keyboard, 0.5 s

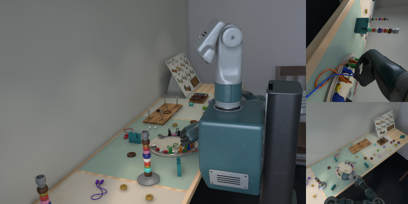R 103 654 1314, -56 65 51, -66 1 -75, 0, tips 17 40 106, 19 50 107, 7 45 62, -10 43 56, -22 41 51. Base. Camera 699, -2 32 95, 100 6 0

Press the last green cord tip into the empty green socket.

> a5 r11 s1
